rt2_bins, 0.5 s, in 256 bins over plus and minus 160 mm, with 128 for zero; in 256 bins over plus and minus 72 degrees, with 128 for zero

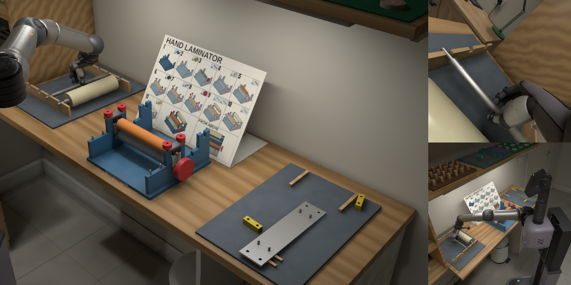R 634 -228 905, 0 0 -100, 71 70 0, 14, tips 13 24 105, 20 51 105, 5 50 107, -8 34 56. Base. Camera -1134 -585 1779, 84 -7 -54, -6 -100 2

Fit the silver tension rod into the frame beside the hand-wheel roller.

0 128 128 128 128 128 128 255 128 137 126 128 125 127 128 125 127 128 128 126 128 128 128
